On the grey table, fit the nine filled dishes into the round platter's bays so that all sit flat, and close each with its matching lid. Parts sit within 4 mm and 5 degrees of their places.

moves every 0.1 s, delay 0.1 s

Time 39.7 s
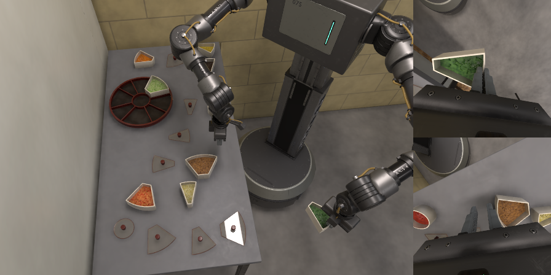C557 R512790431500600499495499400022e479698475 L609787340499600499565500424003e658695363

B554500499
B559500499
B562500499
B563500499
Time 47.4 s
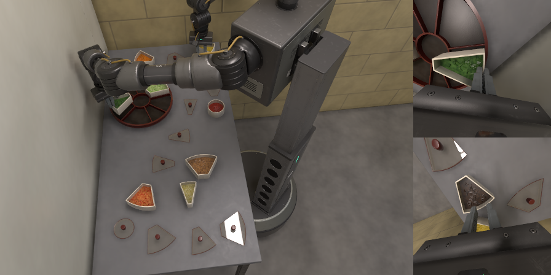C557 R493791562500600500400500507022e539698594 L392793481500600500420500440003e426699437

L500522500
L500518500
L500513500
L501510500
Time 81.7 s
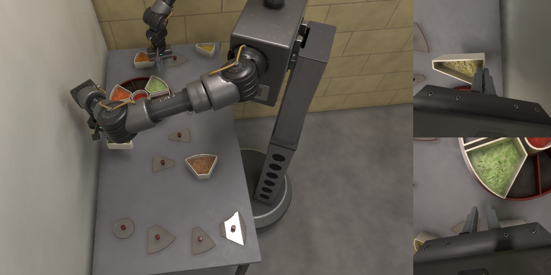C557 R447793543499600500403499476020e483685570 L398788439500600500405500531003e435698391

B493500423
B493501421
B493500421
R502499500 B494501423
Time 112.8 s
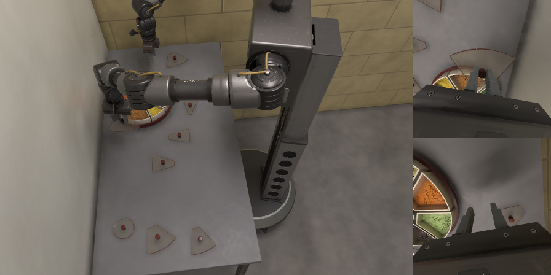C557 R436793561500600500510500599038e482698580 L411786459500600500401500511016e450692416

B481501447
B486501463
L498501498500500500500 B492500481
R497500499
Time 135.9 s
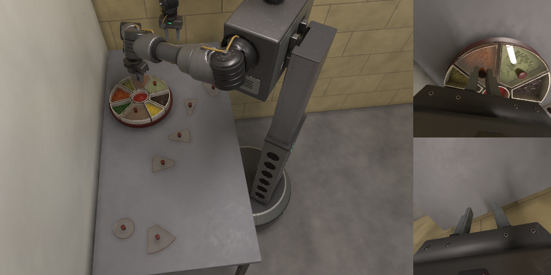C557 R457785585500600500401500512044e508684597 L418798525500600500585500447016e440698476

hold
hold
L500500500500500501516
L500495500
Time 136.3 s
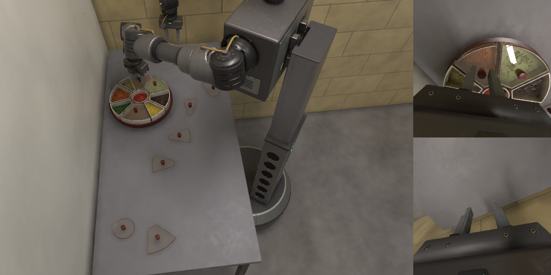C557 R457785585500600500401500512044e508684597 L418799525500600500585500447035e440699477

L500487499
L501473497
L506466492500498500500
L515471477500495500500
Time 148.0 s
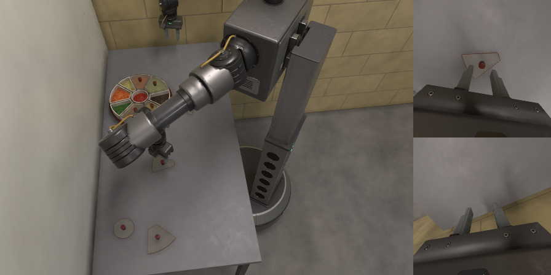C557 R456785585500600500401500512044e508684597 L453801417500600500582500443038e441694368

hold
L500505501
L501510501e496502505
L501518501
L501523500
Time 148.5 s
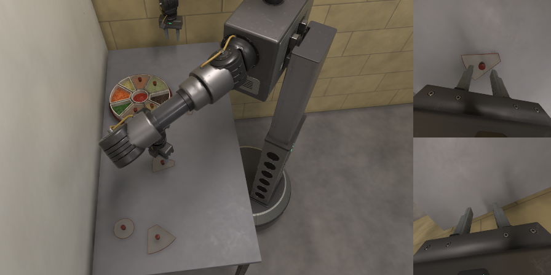C557 R456785585500600500401500512044e508684597 L453803417500600500582500443038e441695369

L501521500
L501515500
L500507500
hold
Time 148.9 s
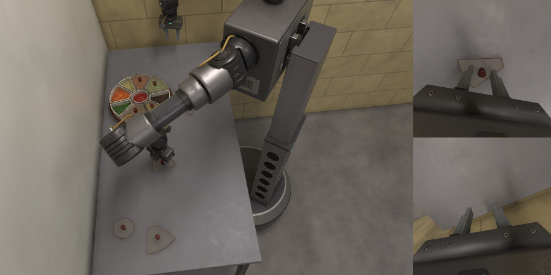C557 R456785585500600500401500512044e508684597 L453810417500600500582500443038e440699372

L500500500
L500500500500500500462
hold
hold
hold
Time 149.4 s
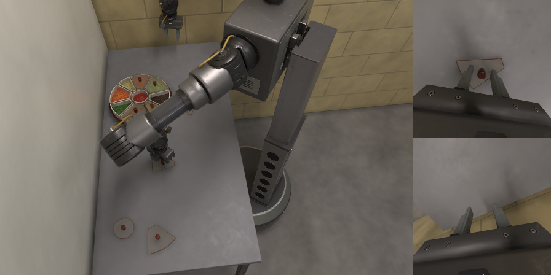C557 R456785585500600500401500512044e508684597 L453811417500600500582500443036e440699372

hold
hold
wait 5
L501500499
hold
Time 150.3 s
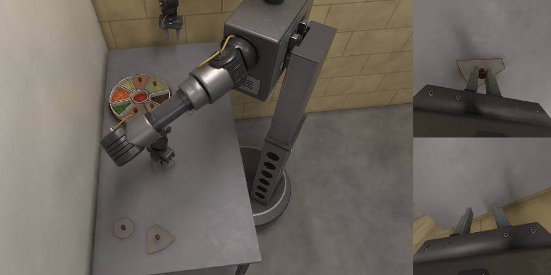C557 R456785585500600500401500512044e508684597 L453811417500600500582500443016e440699372

hold
hold
L500493500
L500484500
L500470500
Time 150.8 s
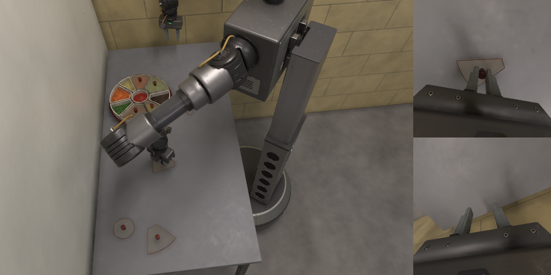C557 R456785585500600500401500512044e508684597 L453810417500600500582500443016e440699371

L500459501500499500500
L496452507500498500500
L489453516500496500500
L477467531500492500500e480483526
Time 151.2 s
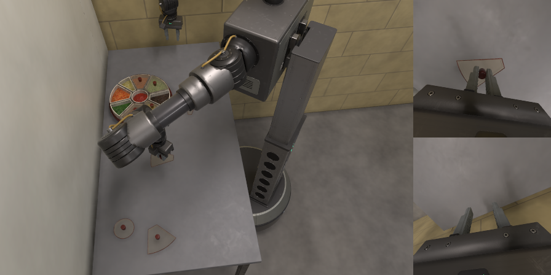C557 R456785585500600500401500512044e508684597 L453796418500600501583501444016e441691367

L467483545499488500500
L461495553499487500500
L460498556500486500500
L460499556500486500500
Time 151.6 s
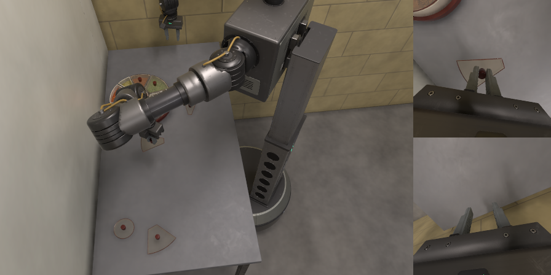C557 R456785585500600500401500512044e508684597 L441787433500600500590500456016e432687381

L462499554500486501500
L462499554501486501500
L461499554501486501500e489500551
L460499555500486501500e491498555
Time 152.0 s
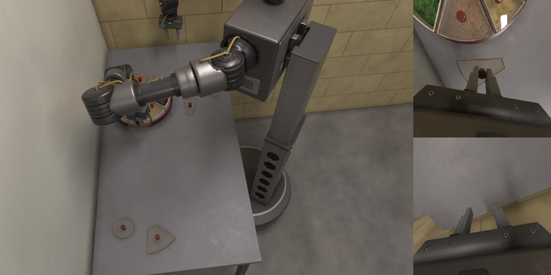C557 R457785585500600500401500512044e508684597 L426787454500600500597500474016e424688402

L461499555500486501500
L462499553500487501500
L464500550501487500500
L472508538501490500500
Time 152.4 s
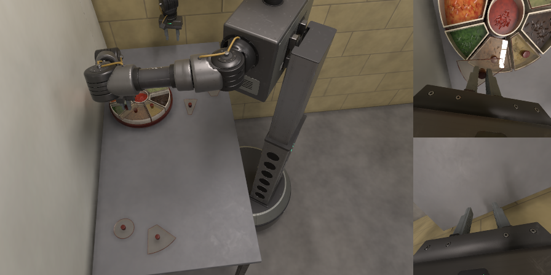C557 R456785585500600500401500512044e508684597 L410787476500600500600500493016e421688424

L482517525500494501500
L491519511500497501500
L497515503500499501500
hold
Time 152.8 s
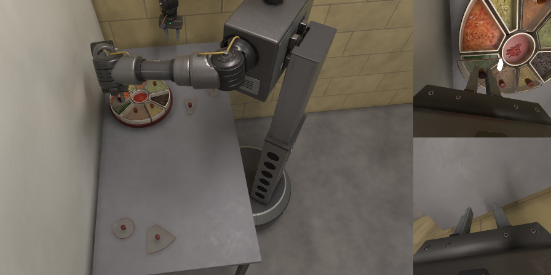C557 R456785586500600500401500512044e508684597 L401792488500600500600500504016e423692439

hold
hold
hold
hold
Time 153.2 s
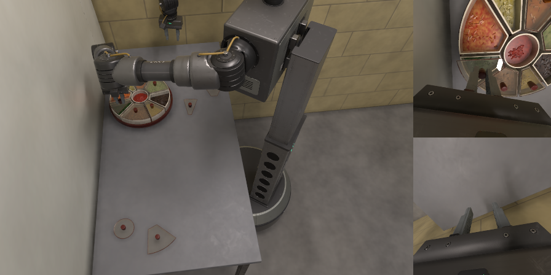C557 R456785585500600500401500512044e508684597 L401793487499600500600501504016e423694439

L501504500
L501508500
L501511500
L500510500
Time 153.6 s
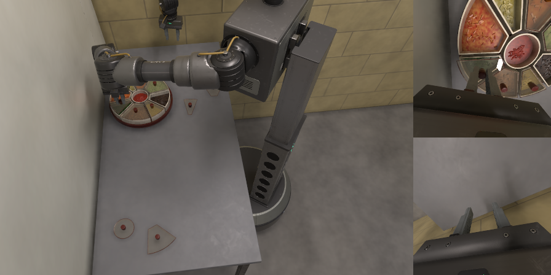C557 R456785585500600500401500512044e508684597 L401795488499600500600501504016e424695440

L500509500
L500508500
L500505500
hold
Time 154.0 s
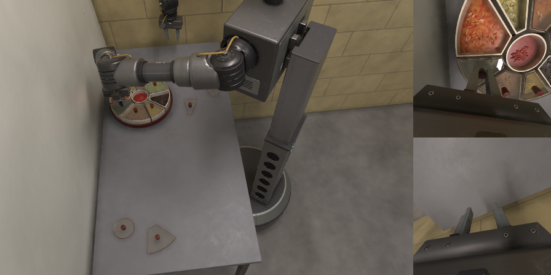C557 R456785585500600500401500512044e508684597 L401798488499600500600501504016e424697441

hold
hold
L501504500500500500512
hold
hold
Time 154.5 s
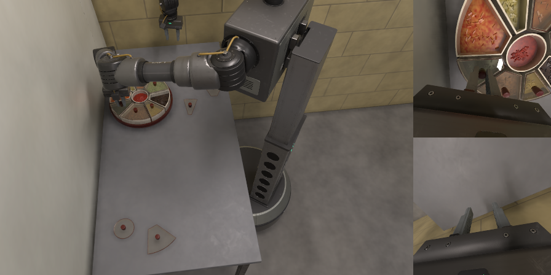C557 R457785585500600500401500512044e508684597 L401798488499600500600501504020e424697441

hold
R502500497500499500494 L500498500500500500516
R506500493500496500500 L500492500
R514501484500492500500 L500480498
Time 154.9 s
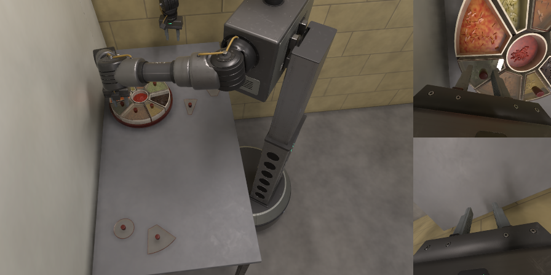C557 R457785585500600500401500511040e508684597 L401799487500600500600500504044e425697441

R523501473500486500500 L501466495
R532501461500481500500 L502465481500498500500
R538501454500477500500e501495502 L503476460500497500500
R542502450500475500500 L504489442500496500500
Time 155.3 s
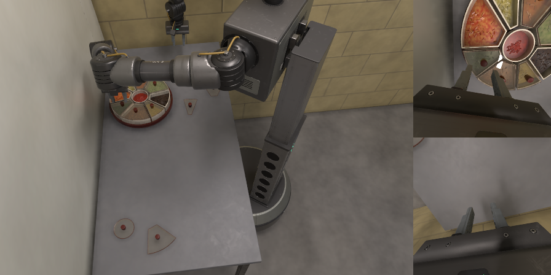C557 R467786573499600500400499490038e510683600 L402787483499600500600501505044e422690435

R542502448500474499500 L504497435501495500500
R542502448500474499500 L504500434500495500500
R542502449500474499500 L504501435500495499500
R542503450499475499500e483504479 L505500437500495499500
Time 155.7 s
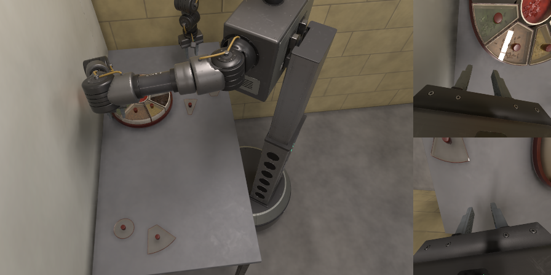C557 R483787553499600501410500456038e509683598 L403786458499600500599501512044e422687410

R543503450499475499500 L505500436500495500500
R542504450500475500500 L505500435500495500500
R541507452500476500500 L504501435500495500500
R533515460500480500500 L504501435500495500500
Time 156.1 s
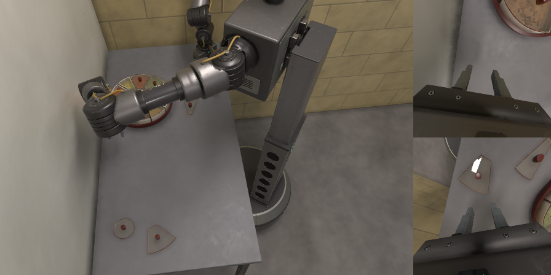C557 R500788534499600501431500428038e501686587 L405786432499600501598501519044e429686388

R522526475500487499500 L504500436499495500500
R511530488500493499500 L504500441499496499500
R504526497 L504500447500496499500
R501517500 L503500458500497500500
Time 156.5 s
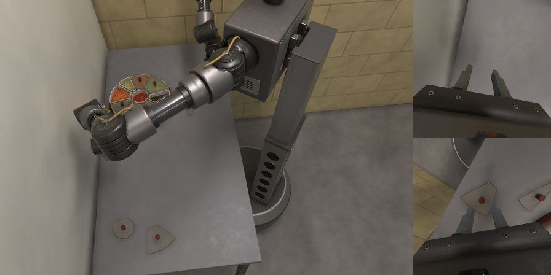C557 R508798524500600501444501417038e497697576 L407786408499600500597500525044e439684369

L502499470
L501499484500499500500
L500500493500499500500
hold
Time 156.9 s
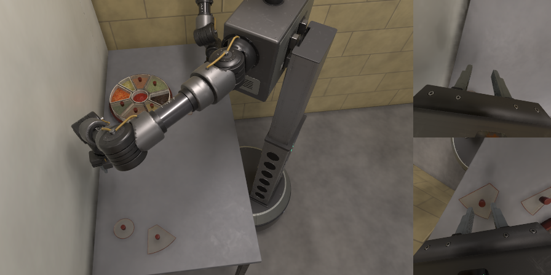C557 R508801524500600501444501417038e498701576 L408786397499600501596500527044e445684361

L500500501
R500500501
hold
hold
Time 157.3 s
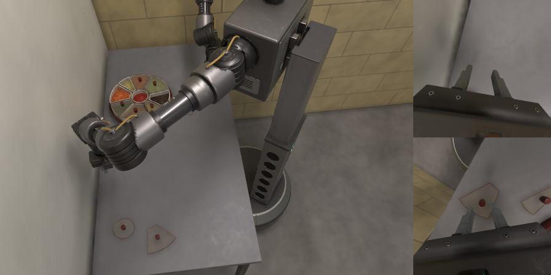C557 R508801524500600500444500417038e498701576 L408786397499600501596501527044e445684361

R500504500
R500510500
R500518500
R500523499
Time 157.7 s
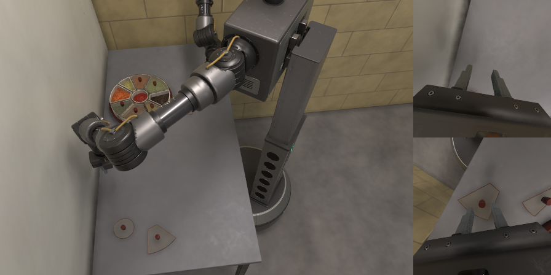C557 R508803524500600501444501417038e498702576 L408786397499600501596501527044e445684361

R500521499e510523503
R501515500e510520505
R501508501 Le499497501
hold
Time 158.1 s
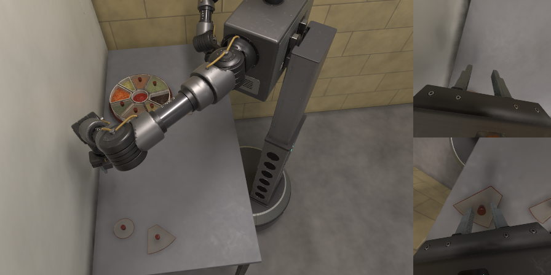C557 R508811524500600500444501417038e502710577 L408786397499600501596501527044e445684361

hold
R500500500500500501462
hold
hold
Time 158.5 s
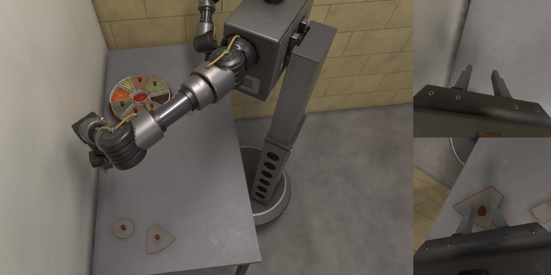C557 R508811524500600500444500417033e502711577 L408786397499600501596501527044e445683361

hold
hold
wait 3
R500493500 L498500497500500500494
R500484500 L496501494
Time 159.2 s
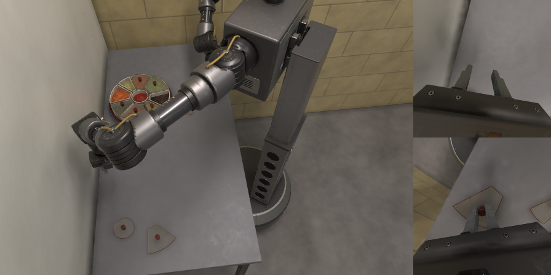C557 R508811524499600501444500417016e502711577 L408786397499600501596501527044e445683361

R500470499 L493503489
R500460499500502499500 L491505486
R494454500500509499500 L492504486
R489456501500518499500 L494502490
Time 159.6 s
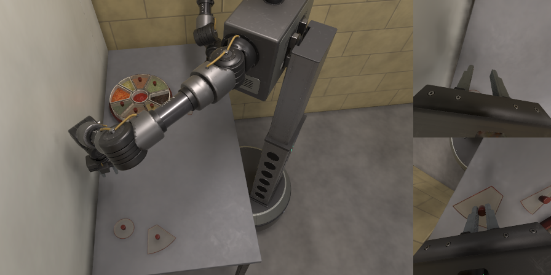C557 R508798524499600500442500419016e500704578 L405787392499600500596500527038e445683361

R483468501500528500500e493470501 L497501496
R479482501500535500500
R477493501500538500500
R476498501500539500500
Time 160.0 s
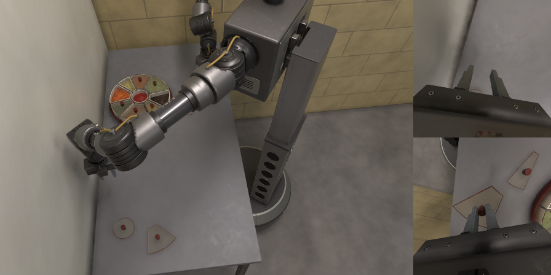C557 R501787524500600500415500447016e497692578 L404788390499600501596500527038e445684361

R476500501500539500500
R476500500500539500500
R477500501500538501500
R477500501500538501500e499501497
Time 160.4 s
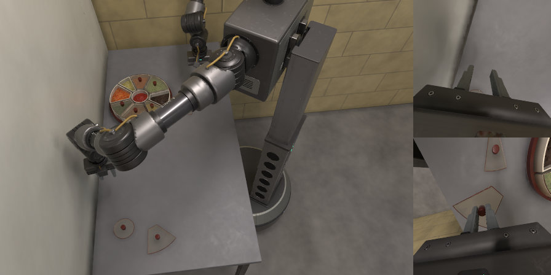C557 R491787524500600500400500498016e497692579 L404788390499600501596501527038e445684361

R476500501500538500500e498498497
R476499500500539500500e495492493
R476499501500539500500e495492493
R476499501500538501500e497497495
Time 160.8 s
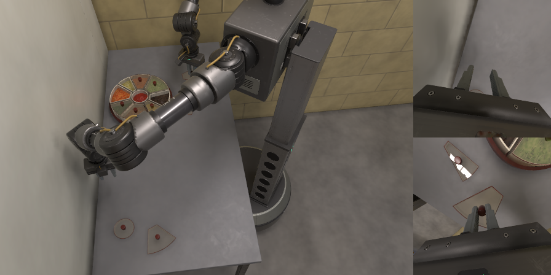C557 R482787525500600500413500549016e496692577 L404788391499600500596501527038e445684361

R478500501500536501500e498505494
R481500501500533500500e499505496 L500499500
R486500501500524500500
R490500500500515501500
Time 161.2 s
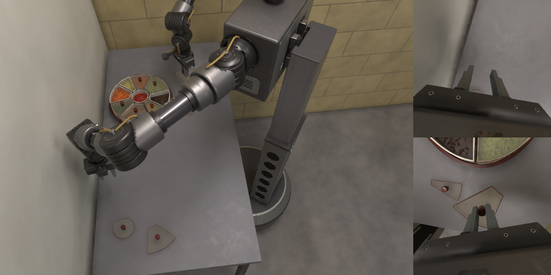C557 R473787525500600500445500584016e495692575 L404788390499600501596501527038e445684361

R495500500500508501500
hold
hold
hold
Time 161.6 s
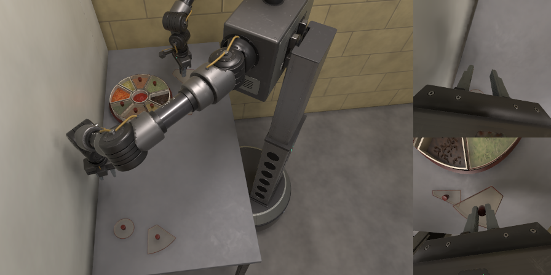C557 R471787525499600500454499589016e495693575 L404788390499600501596501527038e445684361

B502500504
B506500517
R500500499500500499500 B512500534
R499500498 L500501498 B517501547
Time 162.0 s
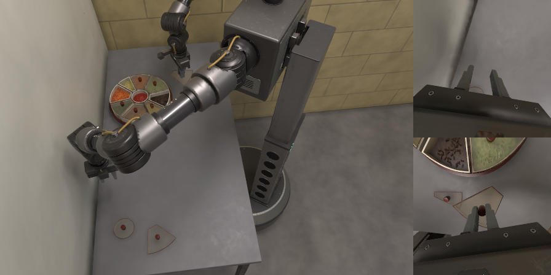C557 R468787523499600500451499587016e492693574 L406787385499600500595501531038e447684358

R498500497 L499502497 B521501555
B522501558
B522501558
B519501552
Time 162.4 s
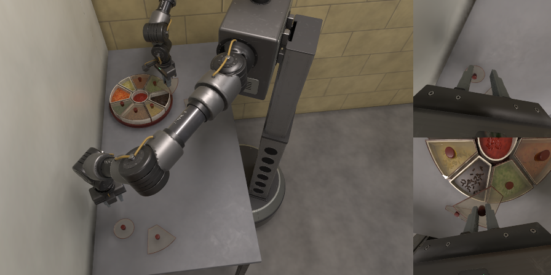C557 R452787507500600500436500577016e468693563 L416788361499600500588500548038e461684343

B514500541
B508500524
L501498502
R501499503 L501498503
